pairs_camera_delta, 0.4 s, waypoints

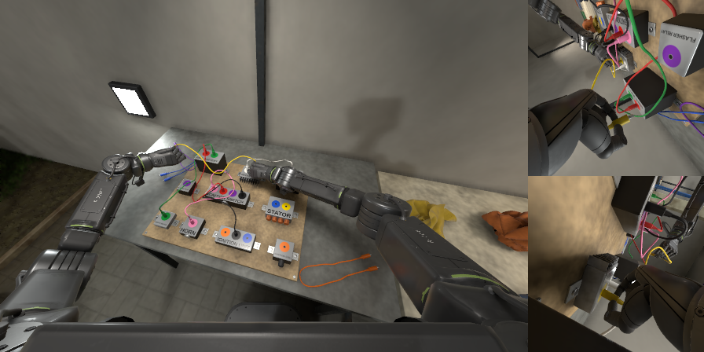R -34 -39 772, -15 -42 89, -99 12 -11, 2, tips 16 29 91, 15 49 92, 5 38 53, -8 36 47, -19 35 43. L -334 -90 692, 10 -49 86, -99 -7 8, 1, tips 15 -29 89, 16 -47 91, 6 -38 52, -8 -35 47, -18 -35 43. Base. Head 0 50. Camera 621, 0 -64 -77

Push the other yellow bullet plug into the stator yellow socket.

R: position x=+5 y=-3 z=-18 rotation rx=-0.1 ry=-0.1 rz=+0.0 grip=+4 thumb thumb_x=+0 thumb_y=-3 thumb_z=+0 index index_x=+0 index_y=+2 index_z=+0 middle middle_x=+0 middle_y=+0 middle_z=-1 ring ring_x=+0 ring_y=+0 ring_z=-1 little little_x=+1 little_y=+0 little_z=-1 | L: position x=+44 y=-2 z=-29 rotation rx=-0.6 ry=+1.0 rz=+1.8 grip=-1 thumb thumb_x=+1 thumb_y=-14 thumb_z=-8 index index_x=+2 index_y=+14 index_z=-8 middle middle_x=+0 middle_y=+0 middle_z=+0 ring ring_x=+0 ring_y=+0 ring_z=+0 little little_x=+0 little_y=+0 little_z=+0 | base forward=+0 left=+0 turn_left=+0.0 | head pan=-0.1 tilt=+0.0
